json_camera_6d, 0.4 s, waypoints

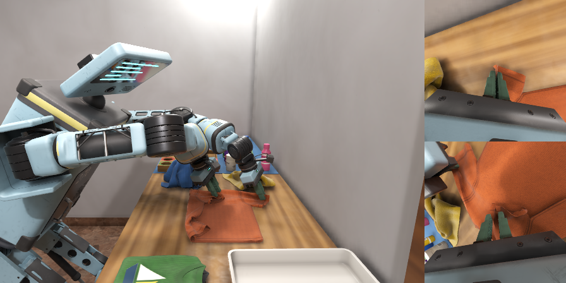R 14 188 1068, 41 83 39, -50 56 -66, 15. L 190 206 1075, 43 88 22, -42 40 -81, 2. Base. Camera 455, 2 -98 -22
{"right": {"position": [0.014, 0.188, 1.068], "rotation": [0.761, -0.075, -0.645, -0.503, 0.560, -0.659], "gripper": 0.015}, "left": {"position": [0.190, 0.206, 1.075], "rotation": [0.801, -0.256, -0.542, -0.421, 0.404, -0.812], "gripper": 0.002}, "base": [0.000, 0.000, 0.000]}

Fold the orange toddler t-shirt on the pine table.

{"right": {"position": [0.011, 0.182, 1.066], "rotation": [0.761, -0.077, -0.644, -0.501, 0.561, -0.659], "gripper": 0.022}, "left": {"position": [0.190, 0.206, 1.075], "rotation": [0.801, -0.256, -0.541, -0.419, 0.404, -0.813], "gripper": 0.000}, "base": [0.000, 0.000, 0.000]}
